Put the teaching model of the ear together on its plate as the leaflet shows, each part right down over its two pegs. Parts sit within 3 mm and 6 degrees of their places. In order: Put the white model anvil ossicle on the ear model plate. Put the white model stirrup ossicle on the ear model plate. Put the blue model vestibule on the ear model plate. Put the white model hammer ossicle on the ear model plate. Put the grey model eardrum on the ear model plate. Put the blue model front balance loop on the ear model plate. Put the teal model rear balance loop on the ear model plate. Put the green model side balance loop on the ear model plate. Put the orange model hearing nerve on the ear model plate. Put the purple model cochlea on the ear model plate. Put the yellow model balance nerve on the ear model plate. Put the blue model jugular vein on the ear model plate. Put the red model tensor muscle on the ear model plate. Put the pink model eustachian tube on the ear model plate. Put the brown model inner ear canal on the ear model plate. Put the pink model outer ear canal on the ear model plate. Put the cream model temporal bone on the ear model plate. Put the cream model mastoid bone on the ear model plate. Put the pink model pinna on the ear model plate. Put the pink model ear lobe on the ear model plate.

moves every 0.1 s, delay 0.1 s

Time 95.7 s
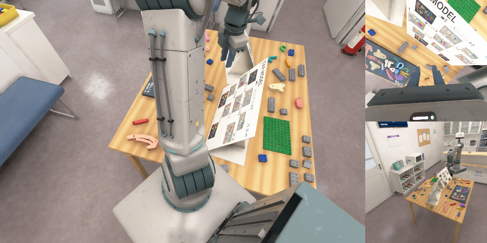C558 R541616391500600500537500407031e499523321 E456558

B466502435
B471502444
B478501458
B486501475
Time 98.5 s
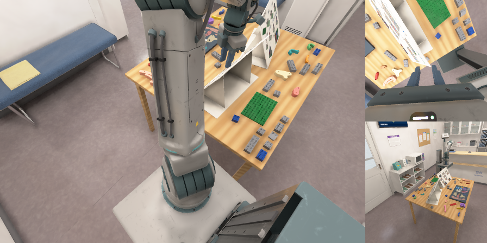C558 R540615391500600500537500407031e498523322 E456558

B435494581
B434494582
B433494582
B433494582
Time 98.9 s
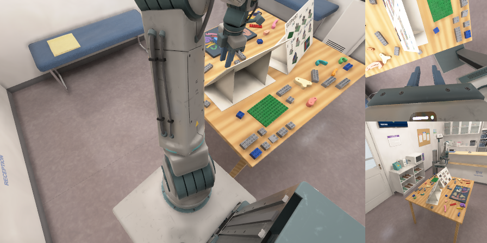C558 R540616391500600500537500407031e499523322 E456558

B432494584
B431494585
B431493585
B431493586
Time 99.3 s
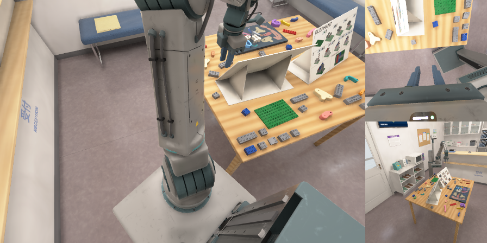C558 R540616391500600500537500407031e499523322 E456558

B431493584
B431494582
B432494583
B432494583
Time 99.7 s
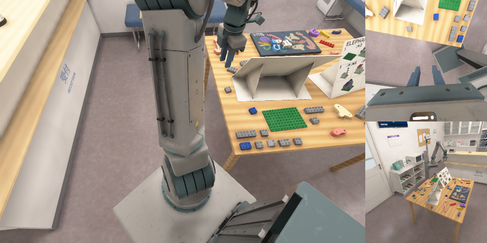C558 R540615391500600500537500407031e498523322 E456558

B433494583
B434494580
B435494578
B437494576
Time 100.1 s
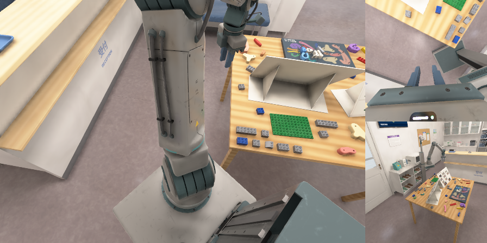C558 R540615391500600500537500407031e498523322 E456558

B438495573
B440495570
B441495568
B443496567
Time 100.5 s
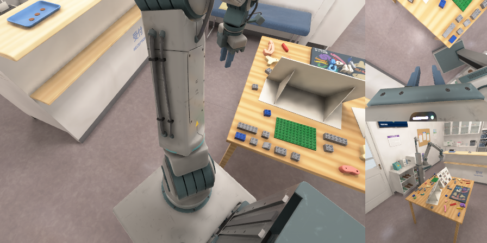C558 R540616391500600500537500407031e498523322 E456558

B446496562
R501500500 B448497560
B450497557
B452497554
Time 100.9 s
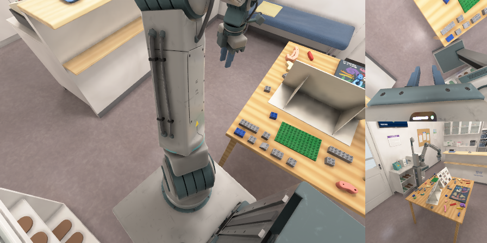C558 R540616391500600500537500407031e498523322 E456558

B455498552
B458498547
B461498544
B464499541
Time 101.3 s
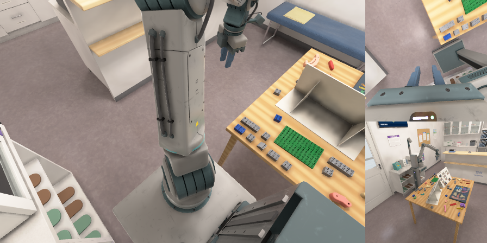C558 R541615391500600500537500407031e498523322 E456558

B467499537
B469499533
B472499531
R501500500 B476500526
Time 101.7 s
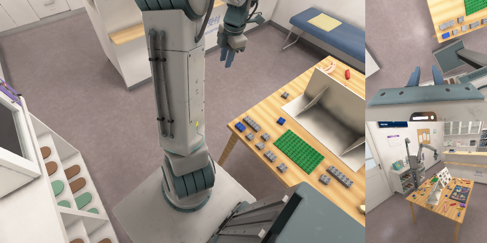C558 R540616391500600500537500407031e498523322 E456558

B480500522
B483500519
B486500517
B489500513
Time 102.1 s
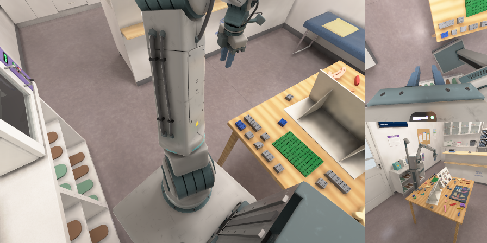C558 R541616391500600500537500407031e498523322 E456558

B493500510
B496500506
R500500500
hold
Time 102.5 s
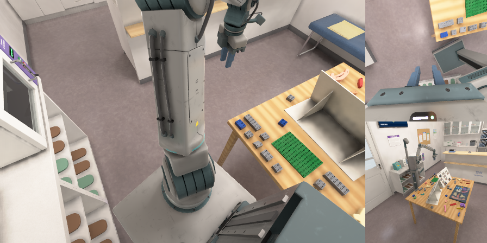C558 R541616391500600500537500407031e498523322 E456558

hold
B500500500
B499500496
B498500491
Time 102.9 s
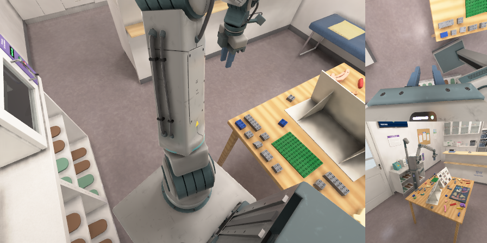C558 R541616391500600500537500407031e499523322 E456558

B496500484
B494500477
B493500470
R501500500 B492500463
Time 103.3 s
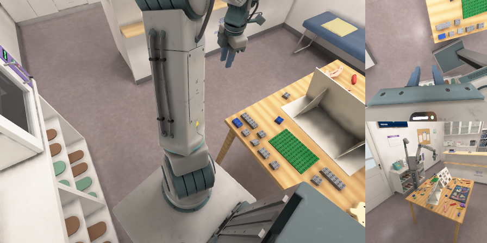C558 R541616391500600500537500407031e499523322 E456558

B490500458
B489501453
B487501447
B486501442
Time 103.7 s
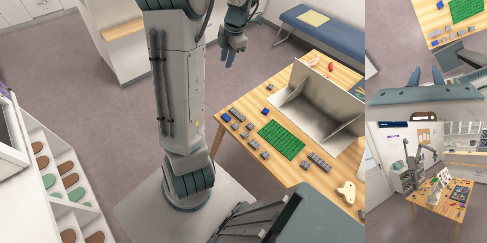C558 R541616391500600500537500407031e499523322 E456558

R501500499 B485501437
B484501432
B483501428
B482502424
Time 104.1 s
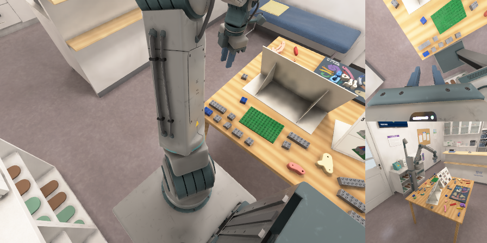C558 R541616391500600500537500407031e499523322 E456558

B481502420
B480502418
B480502417
B480502415
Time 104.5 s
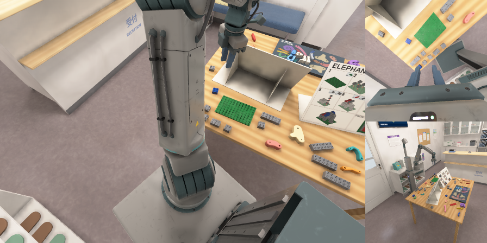C558 R541616391500600500537500407031e499523322 E456558

B479502414
B479502413
B479502412
B479502412
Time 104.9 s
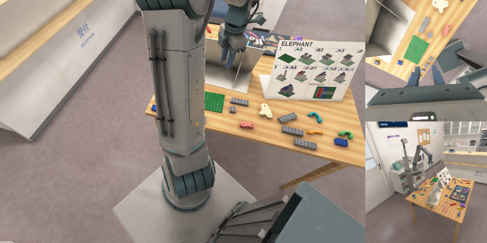C558 R541616391500600500537500407031e499523322 E456558

B479502414
B479502415
B479502417
B480502419
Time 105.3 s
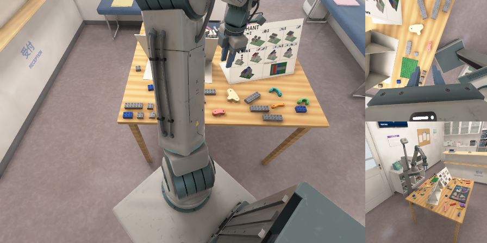C558 R541616391500600500537500407031e499523322 E456558

B481502422
B482502425
B482502428
B483502432
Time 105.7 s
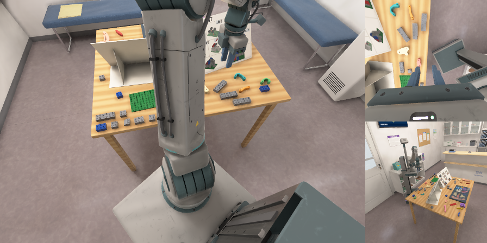C558 R541616391500600500537500407031e499523322 E456558

B484502437
B486502442
B487502447
B488502451
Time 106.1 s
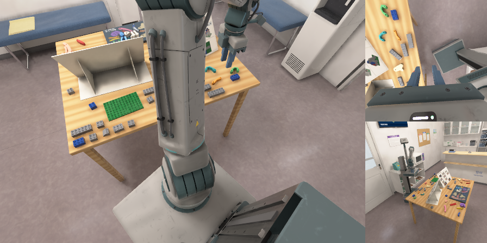C558 R541616391500600500537500407031e499523322 E456558

B489502456
B490502462
R499500500 B492502468
B494501474
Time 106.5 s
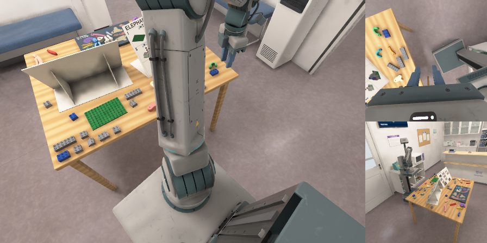C558 R541616391500600500537500407031e499523322 E456558

B495501479
R499500501 B497501485
B498501491
B501501496
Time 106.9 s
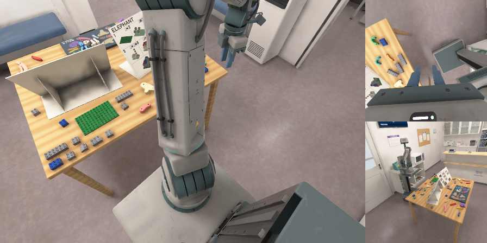C558 R541616391500600500537500407031e498523322 E456558

B507501497
B516501496
B526501491
B535501486
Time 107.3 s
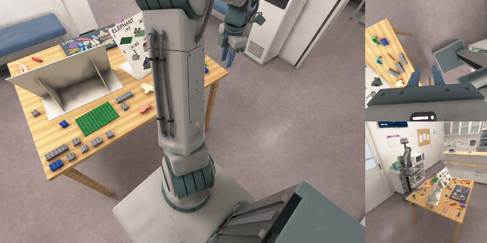C558 R541615391500600500537500407031e498523322 E456558

B543500481
B550499479
B556499478
B561498480
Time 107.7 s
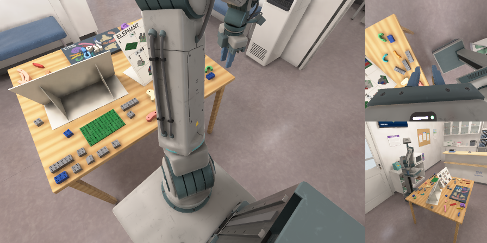C558 R541616391500600500537500407031e498523322 E456558

B565498479
B568497479
B569497481
B570497483
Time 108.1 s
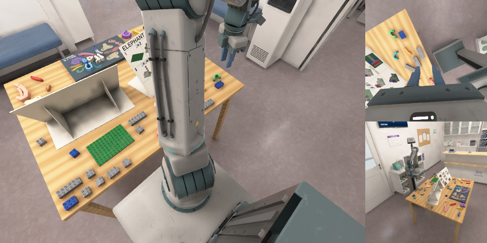C558 R541616391500600500537500407031e499523322 E456558

B569497486
B566497487
B562497489
B557498492
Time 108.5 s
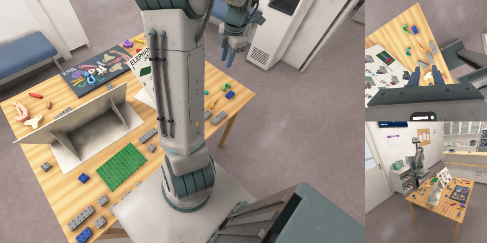C558 R541616391500600500537500407031e499523322 E456558

B551498494
B543498495
B535498496
B527498499
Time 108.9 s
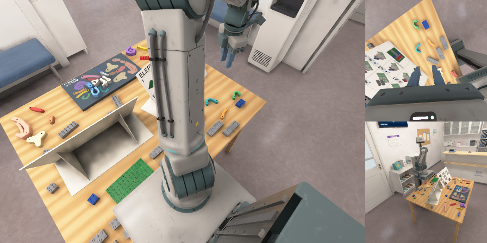C558 R541616391500600500537500407031e499523322 E456558

B518499501
B509499502
hold
hold
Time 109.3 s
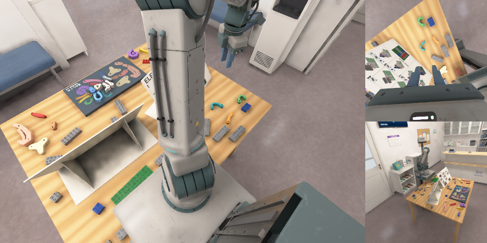C558 R541616391500600500537500407031e499523322 E456558

hold
hold
R500510500500499500500 B500500500
R500523500500497500500
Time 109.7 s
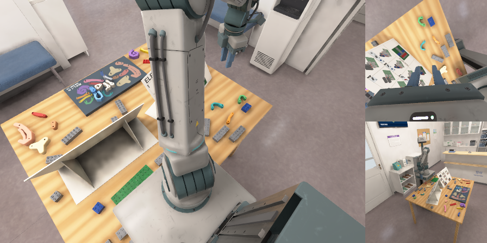C558 R541616391500600500537500407031e499523322 E456558

R500539501500489500500
R500550502500479500500
R501557502500471500500
R500559502500466500500
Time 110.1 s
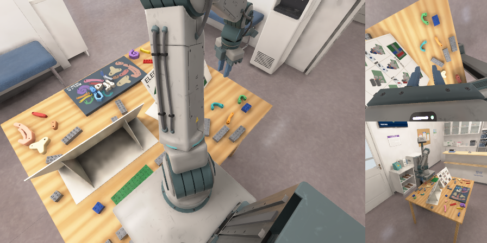C558 R541631391500600500552500415031e499527329 E456558

R500560502500464500500
R500560502500464500500
R500560502500464500500
R500558502501466500500
